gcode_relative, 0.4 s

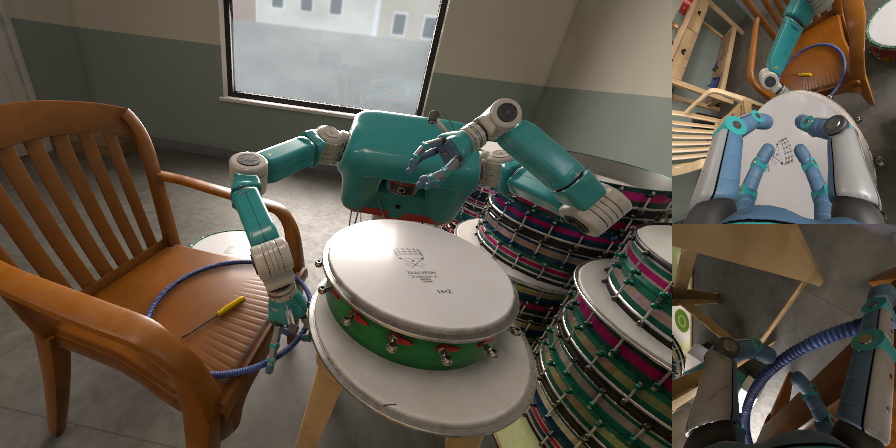R 654 -222 413, -2 28 -96, -32 -91 -26, 26, tips 0 -20 111, 96 0 109, 0 20 111, -93 0 112. L 477 -21 773, 40 -72 -57, -88 -47 -2, 37, tips 0 25 123, 25 0 123, 0 -25 123, -26 0 123. Camera 1123 -128 959, -88 -7 -46, -14 98 11

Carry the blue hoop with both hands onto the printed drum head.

T1 G91 G1 X1.6 Y6.1 Z-21.9 A0.9 B2.2 C1.8 S26.2
T1 M100 (ring) -1.4 0.0 -1.5
T2 G91 G1 X0.0 Y0.0 Z0.0 A0.0 B0.0 C0.0 S37.5
